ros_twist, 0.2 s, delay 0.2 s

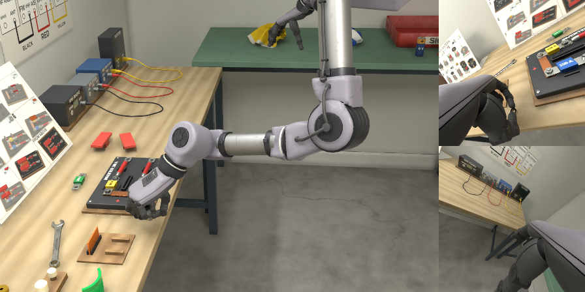R 407 -474 183, 0 0 -100, 100 0 0, 96, tips 15 -12 123, 26 105 124, 5 106 125, -16 106 122, -40 102 103. L 338 446 24, 0 0 -100, -72 -69 0, 1, tips 16 -34 108, 22 -56 110, 5 -44 64, -12 -41 57, -27 -39 52. Base. Camera -303 1189 704, 46 -76 -46, -86 -50 -3

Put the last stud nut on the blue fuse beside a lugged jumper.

right_twist: {linear: {x: 0.000, y: 0.000, z: 0.000}, angular: {x: 0.00, y: 0.00, z: 0.00}}
right_gripper: {position: 0.096}
right_thumb: {thumb_x: 0.000, thumb_y: 0.000, thumb_z: 0.000}
right_index: {index_x: 0.000, index_y: 0.000, index_z: 0.000}
right_middle: {middle_x: 0.000, middle_y: 0.000, middle_z: 0.000}
right_ring: {ring_x: 0.000, ring_y: 0.000, ring_z: 0.000}
right_little: {little_x: 0.000, little_y: 0.000, little_z: 0.000}
left_twist: {linear: {x: 0.097, y: -0.100, z: 0.016}, angular: {x: 0.02, y: -0.02, z: 1.68}}
left_gripper: {position: 0.000}
left_thumb: {thumb_x: 0.000, thumb_y: 0.000, thumb_z: 0.000}
left_index: {index_x: 0.000, index_y: 0.000, index_z: 0.000}
left_middle: {middle_x: 0.000, middle_y: -0.001, middle_z: -0.005}
left_ring: {ring_x: -0.001, ring_y: -0.006, ring_z: -0.005}
left_little: {little_x: 0.000, little_y: 0.000, little_z: 0.000}
cmd_vel: {linear: {x: 0.000, y: 0.000}, angular: {z: 0.00}}
